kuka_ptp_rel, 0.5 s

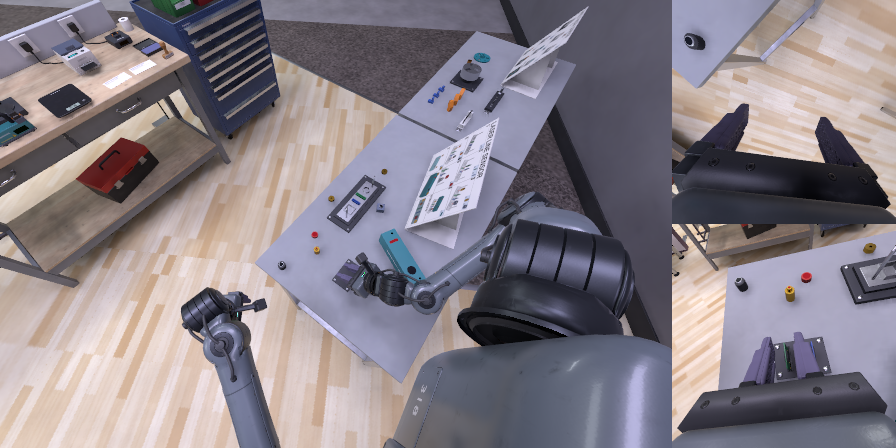R joints -21 54 -55 117 49 -36 -142, 302 -291 86, 73 -8 -68, -10 -99 0, 29. L joints 16 -9 -32 84 16 -102 51, 464 -9 148, -1 -5 -100, -56 83 -3, 94. Torso joints 630. Base. Camera 193 -55 895, 24 -40 -88, -86 -52 0

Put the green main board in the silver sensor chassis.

R: PTP_REL {A1 0.40, A2 -1.15, A3 -0.18, A4 -2.31, A5 -0.86, A6 0.95, A7 1.18}
